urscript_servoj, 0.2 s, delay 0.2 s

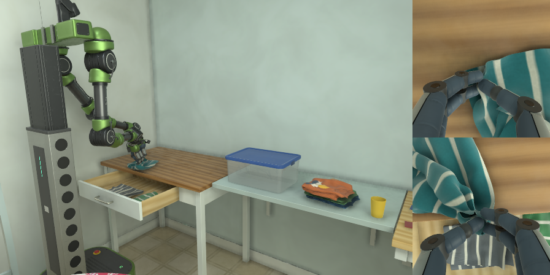R joints -23 -12 100 37 -59 95, 428 -27 852, 33 3 -95, 1 -100 -3, 0, tips 0 -5 141, 12 7 144, -12 7 144. L joints 1 29 42 42 -79 67, 610 151 805, 6 -3 -100, -17 -98 2, 0, tips 0 5 141, 12 -6 144, -12 -9 145. Torso joints 744. Base. Camera -812 -1598 1400, 77 61 -20, 62 -79 -2
servoj([-0.4046, -0.2167, 1.7510, 0.6424, -1.0315, 1.6554]) # right
rq_move(255) # right
set_thumb([0.000, -0.005, 0.141]) # right
set_index([0.012, 0.007, 0.144]) # right
set_middle([-0.012, 0.007, 0.144]) # right
servoj([0.0101, 0.5081, 0.7248, 0.7271, -1.3825, 1.1651]) # left
rq_move(255) # left
set_thumb([0.000, 0.005, 0.141]) # left
set_index([0.012, -0.006, 0.144]) # left
set_middle([-0.012, -0.009, 0.145]) # left
set_torso([0.744])
set_base([0.000, 0.000, 0.0000])

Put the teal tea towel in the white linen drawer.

set_thumb([0.000, 0.010, 0.133]) # right
set_index([0.012, -0.007, 0.138]) # right
set_middle([-0.012, -0.007, 0.137]) # right
servoj([0.0069, 0.5290, 0.6569, 0.7354, -1.3446, 1.1341]) # left
rq_move(254) # left
set_thumb([0.000, -0.004, 0.137]) # left
set_index([0.012, 0.002, 0.141]) # left
set_middle([-0.012, 0.001, 0.141]) # left
set_base([0.000, 0.000, 0.0002])
